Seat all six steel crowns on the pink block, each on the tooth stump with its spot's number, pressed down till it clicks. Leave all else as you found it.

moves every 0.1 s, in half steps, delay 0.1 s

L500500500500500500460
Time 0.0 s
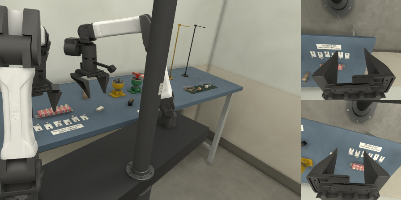C525 R456607458500600499438499422075 L421611415499600500436499423075

R515494509 L497512508502504504460
R538482520500498500500 L493530523505510506466
R563474537 L486548546513516514500
R589464556 L481564573523520520500
R600458569 L480578595530524528500
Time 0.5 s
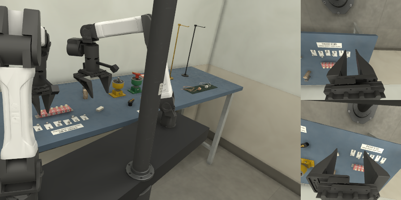C525 R461606460501600499437500422075 L421612418497600504434501425026

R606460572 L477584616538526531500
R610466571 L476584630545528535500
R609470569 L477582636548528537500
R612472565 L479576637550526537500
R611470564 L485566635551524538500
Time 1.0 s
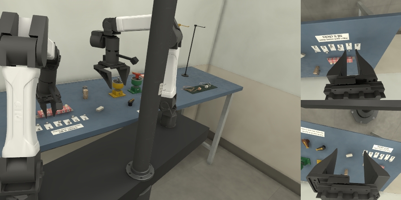C525 R478600474499600500435499424075 L419625435484595525424504435026

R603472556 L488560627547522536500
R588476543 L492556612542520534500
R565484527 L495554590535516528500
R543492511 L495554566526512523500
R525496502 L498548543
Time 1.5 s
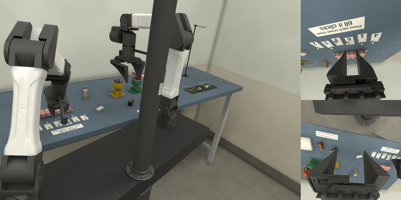C525 R493595485499600500436500424075 L419635453474583548416505446026

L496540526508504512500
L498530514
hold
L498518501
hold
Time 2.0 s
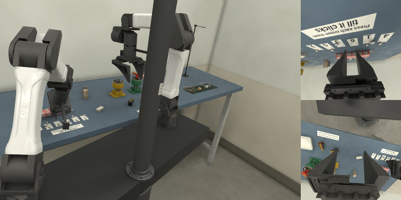C525 R495595485500600500438500422075 L418639457471579554415504448026

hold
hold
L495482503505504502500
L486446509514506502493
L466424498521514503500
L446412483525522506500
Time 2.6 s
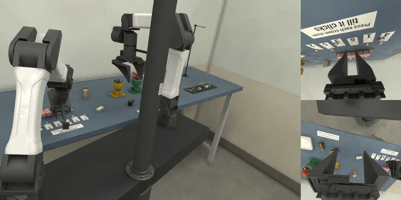C525 R495595485500600500438500421075 L418639457470579554415504448019

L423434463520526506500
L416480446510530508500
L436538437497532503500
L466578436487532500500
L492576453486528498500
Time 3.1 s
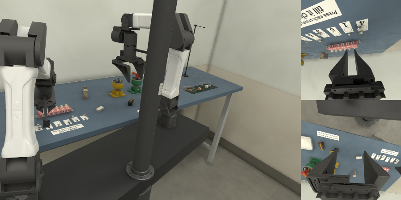C525 R495595485500600500438500421075 L405632450473573562410505456019

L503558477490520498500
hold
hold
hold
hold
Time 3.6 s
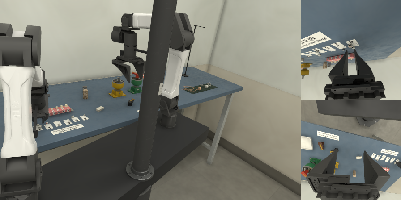C525 R495595485500600500438500421075 L403640444480578560407503465019

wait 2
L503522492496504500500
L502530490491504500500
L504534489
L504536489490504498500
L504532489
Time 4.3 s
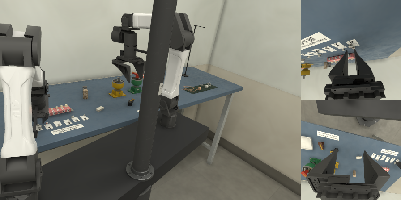C525 R495595485500600500438500421075 L403641444480578559406503466019

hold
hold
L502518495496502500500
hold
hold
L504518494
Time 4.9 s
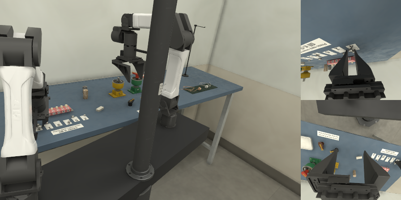C525 R495595485500600500438500421075 L404643443481579558406502466019

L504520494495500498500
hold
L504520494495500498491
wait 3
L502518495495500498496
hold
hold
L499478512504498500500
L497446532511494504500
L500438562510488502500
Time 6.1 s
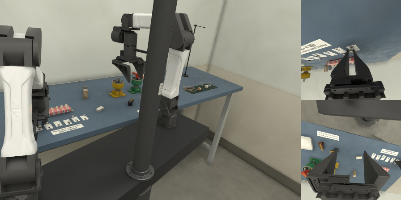C525 R495595485500600500438500421075 L404643443481580558406503466013

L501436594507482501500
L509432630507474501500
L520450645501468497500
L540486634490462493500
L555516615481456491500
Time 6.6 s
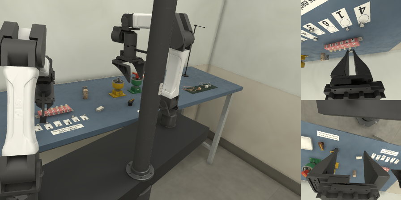C525 R495595485500600500438500421075 L404630462475573564409504460013

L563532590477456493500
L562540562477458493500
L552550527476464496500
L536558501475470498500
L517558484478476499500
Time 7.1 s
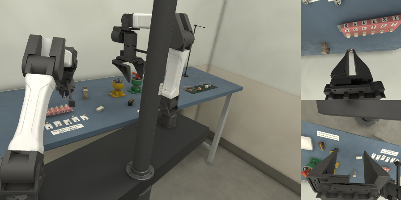C525 R495595485500600500438500421075 L415627486467575558417507444013

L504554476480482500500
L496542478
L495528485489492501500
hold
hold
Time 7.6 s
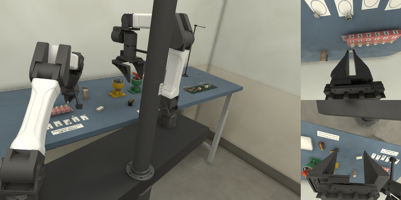C525 R495595485500600500438500421075 L417634484464580548423503437013

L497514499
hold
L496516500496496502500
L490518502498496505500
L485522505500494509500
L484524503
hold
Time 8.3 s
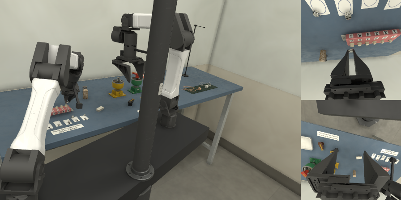C525 R495595485500600500438500421075 L417633485463580547423502436013

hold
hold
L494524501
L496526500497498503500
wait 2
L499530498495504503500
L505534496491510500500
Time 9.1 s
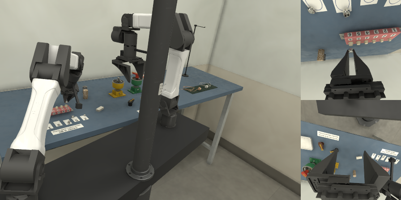C525 R495595485500600500438500421075 L415633485460578548424501435013

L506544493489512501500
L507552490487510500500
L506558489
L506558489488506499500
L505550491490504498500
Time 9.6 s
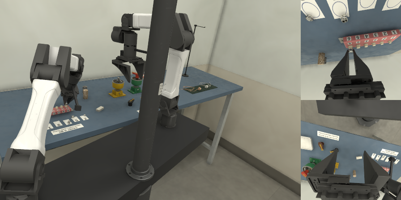C525 R495595485500600500438500421075 L416636484461580546422498437013

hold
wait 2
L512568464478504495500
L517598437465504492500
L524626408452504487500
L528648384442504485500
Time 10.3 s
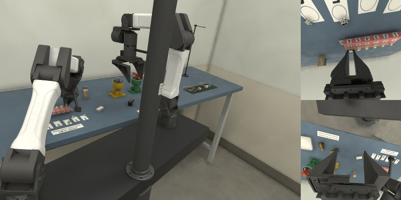C525 R495595485500600500438500421075 L416638484461580546422498438013

L530652378440504484500
L530652378
hold
hold
L524626403450504488500
L520602425460504490500
L515576447470502492500
L511550466480502496500
L506524484490502498500
L503500501499500498510
L502496504500500500506
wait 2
L501492506502500499500
